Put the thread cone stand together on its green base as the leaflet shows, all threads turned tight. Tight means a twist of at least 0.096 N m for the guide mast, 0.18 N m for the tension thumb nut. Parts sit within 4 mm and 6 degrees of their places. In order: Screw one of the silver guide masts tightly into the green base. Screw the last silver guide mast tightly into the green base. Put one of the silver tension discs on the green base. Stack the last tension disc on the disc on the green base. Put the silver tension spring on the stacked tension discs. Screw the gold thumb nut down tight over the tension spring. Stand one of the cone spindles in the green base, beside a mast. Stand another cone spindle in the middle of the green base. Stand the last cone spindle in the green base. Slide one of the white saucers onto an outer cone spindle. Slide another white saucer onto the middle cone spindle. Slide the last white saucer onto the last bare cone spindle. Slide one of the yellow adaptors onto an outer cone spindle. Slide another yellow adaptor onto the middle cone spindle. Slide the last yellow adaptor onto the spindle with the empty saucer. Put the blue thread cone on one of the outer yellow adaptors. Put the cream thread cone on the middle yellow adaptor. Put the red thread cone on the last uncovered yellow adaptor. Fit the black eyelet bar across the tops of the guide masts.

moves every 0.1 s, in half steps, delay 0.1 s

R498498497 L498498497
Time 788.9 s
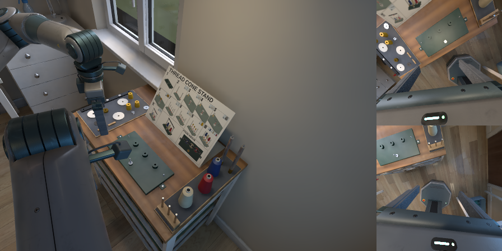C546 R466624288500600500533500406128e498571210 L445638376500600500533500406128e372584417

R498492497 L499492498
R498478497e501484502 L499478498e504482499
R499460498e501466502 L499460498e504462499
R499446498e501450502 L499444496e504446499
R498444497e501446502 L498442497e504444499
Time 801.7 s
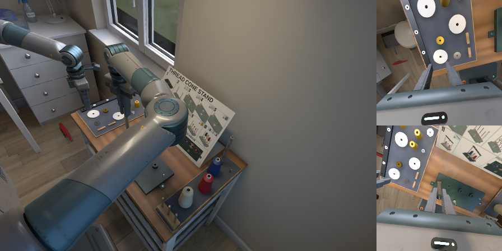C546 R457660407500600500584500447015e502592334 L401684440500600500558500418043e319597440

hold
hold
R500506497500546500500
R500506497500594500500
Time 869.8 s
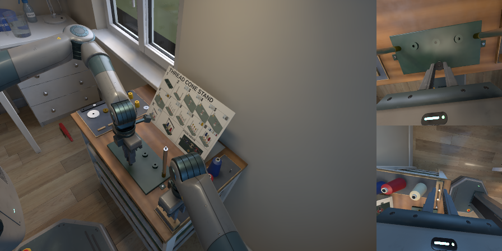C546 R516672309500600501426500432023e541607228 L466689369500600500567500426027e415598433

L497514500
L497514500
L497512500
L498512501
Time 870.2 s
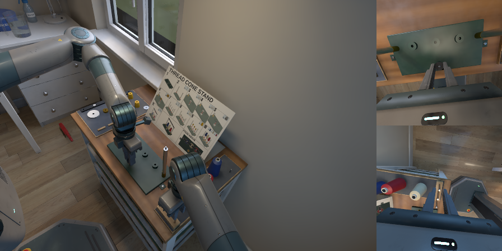C546 R516672309500600500426500432023e541607228 L466692369500600500567500426027e415599432

L498512501
L497512500
L497512500
L497512500
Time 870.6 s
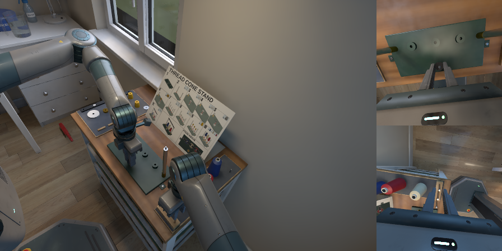C546 R516672309500600501426500432023e541607228 L466694369500600500567500426027e415601432

L497512500
hold
L498504501
hold
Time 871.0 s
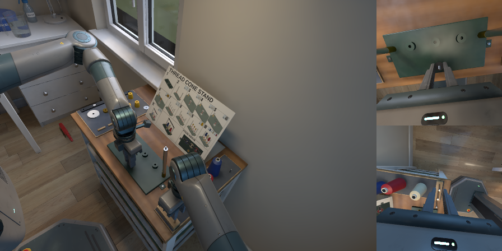C546 R516672309500600501426500432023e541607228 L466696369500600500567500426027e416603432

hold
L498500501500500500516
hold
hold
L497496500
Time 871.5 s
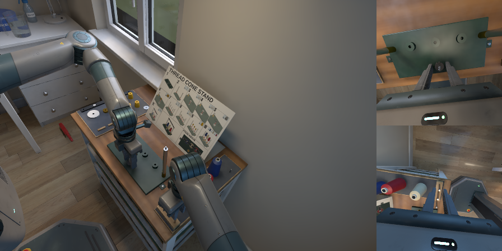C546 R516672309500600500426500432023e541607228 L466696370500600500567500426043e415603432

L500484500500496500500
L503462505500490500500
Re501502504 L519438521500480500500e495456503
L541422545500466500500
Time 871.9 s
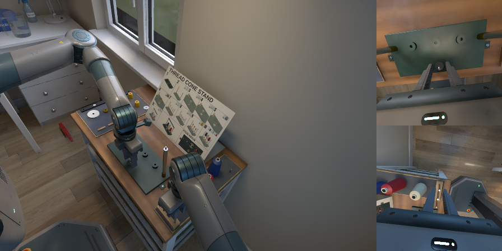C546 R516672309500600500426500432023e541607228 L467693370500600500569500428043e415602432

L555416576500450500500
L556416605500436500500
L541420630500426500500
L526424645502418499500
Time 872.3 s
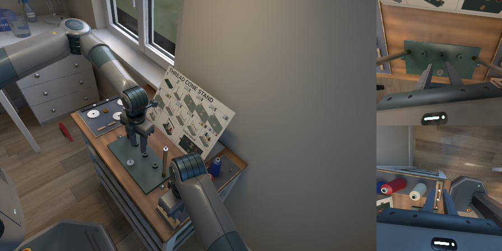C546 R516672309500600501426500432023e541607228 L475680382499600500586501449043e413593434

L511426653502412499500e435464529
L501428655502410499500e429462528
L492428657502408499500e436464523
L487428656502410499500e436468520
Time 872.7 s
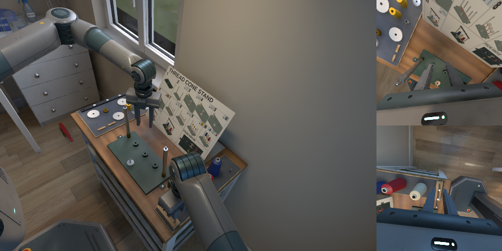C546 R516671309500600501426500432023e541607228 L478669406500600500600500495043e402587438

L483428653502412499500e447470515
L480426653502416499500e452472512
L477434652502424499500e460478509
L475448649502432499500e469486507
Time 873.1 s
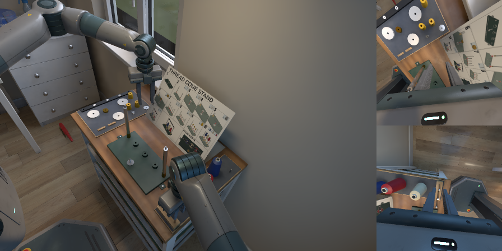C546 R516672309500600501426500432023e541607228 L475658431500600500591500542043e392582442

L475484639502448499500e480504507
L476526624500464500500
L480576601
L485618576
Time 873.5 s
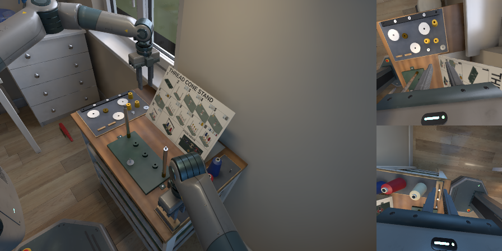C546 R516672309500600500426500432023e541607228 L472655453500600499575500566043e387581443

L489640551503498500500
L493646532
L496632515
L497608507
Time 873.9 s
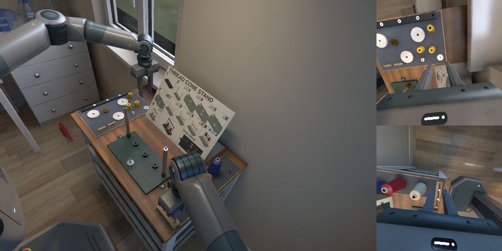C546 R516672309500600500426500432023e541607228 L471677462499600500573501568043e388592444

L498574501
L497542500
hold
hold
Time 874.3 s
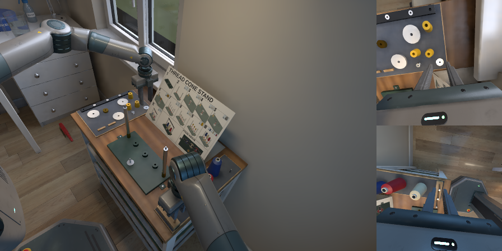C546 R516672309500600500426500432023e541607228 L470689462500600500574500568043e390600444

hold
L499498498
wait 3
L500496497
hold
hold
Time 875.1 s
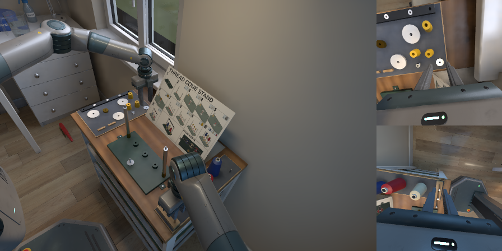C546 R516672309500600500426500432023e541607228 L470689462500600500574500568043e390600444

hold
hold
L498516501e512508496
L501534504e515516494
L501550504
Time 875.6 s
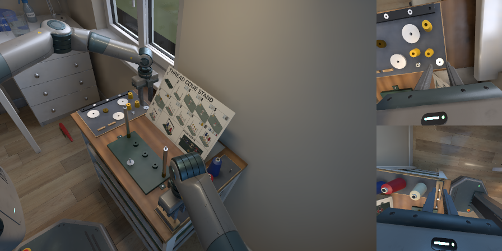C546 R516671309500600500426500432023e541607228 L471690462500600500574500568043e390600444

L500554503
L498542501
L497524500
hold
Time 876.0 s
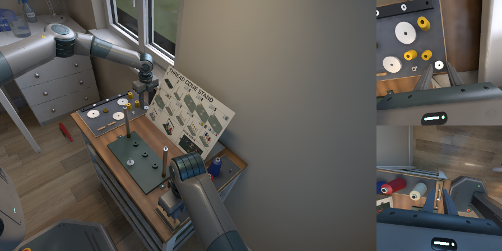C546 R516672309500600500426500432023e541607228 L471698463500600500574500568043e392604443

hold
L499498498
L499498498500500500460
L499498498500500500460
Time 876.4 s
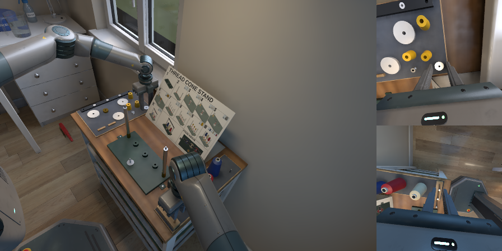C546 R516671309500600500426500432023e541607228 L471699463500600500574500568043e392605443

L499498498500500500460
L499498498500500500490
L499498498500500500490
L499498498500500500490
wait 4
L497472500
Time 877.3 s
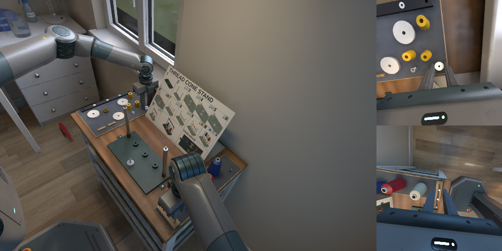C546 R516672309500600500426500432023e541607228 L471699463500600500574500568029e392605443

L495444496
L486404490
L474382479
L453378464
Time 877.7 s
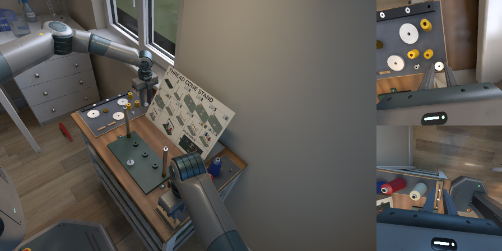C546 R516672309500600500426500432023e541607228 L470690462500600501574500568029e390601444

L432396445500502500500
L409428422498514501500e401454515
L393458402498528501500e397468513
L393480382498550501500e402484510
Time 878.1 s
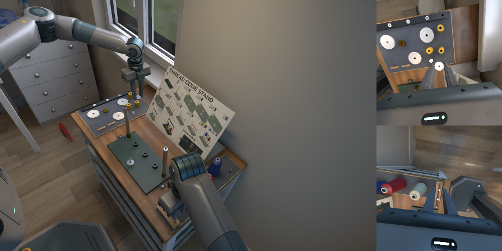C546 R516671309500600500426500432023e541607228 L460675453500600501576499565029e378592446

L401492364497568502500e421494506
L420498351497584502500e446498503
L436502342497594502500e478496500
L456506336497602502500
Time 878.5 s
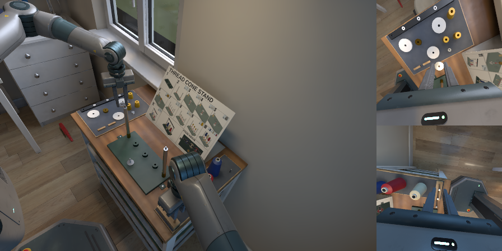C546 R516671309500600500426500432023e541606228 L445673433501600501594499534029e363589448

L473508331500606503500
L499512330500606503500
L524516335498604501500e622502486
L554520343497598502500e648504478
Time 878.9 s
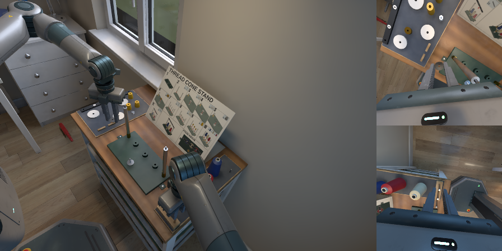C546 R516671309500600500426500432023e541607228 L441675407500600502597500477029e367589447

L575524353498590501500e669508463
L590528364498576501500e672516453
L600528374499558498500e667520442
L593528392499536498500
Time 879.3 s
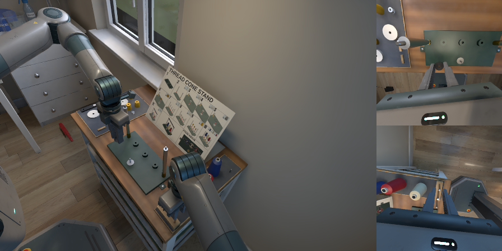C546 R516671309500600500426500432023e541607228 L453679384499600501576501435029e392589442

L578528412
L551528440
L528528466
L511520485
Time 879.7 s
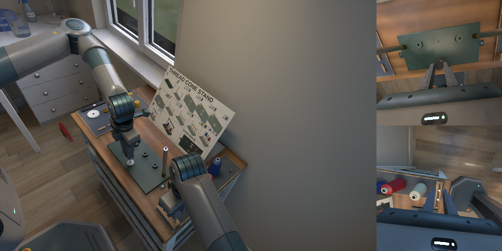C546 R516672309500600500427500432023e541607228 L465683371499600501568501426029e413593434

hold
hold
hold
hold
hold
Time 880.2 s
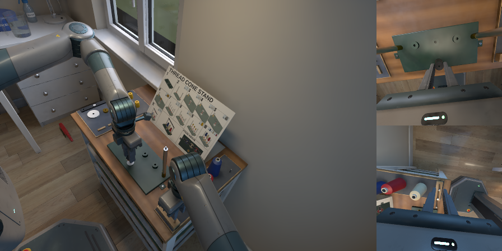C546 R516672309500600501426500432023e541607228 L466686369500600501568500426029e415595432

hold
L495500503
hold
hold
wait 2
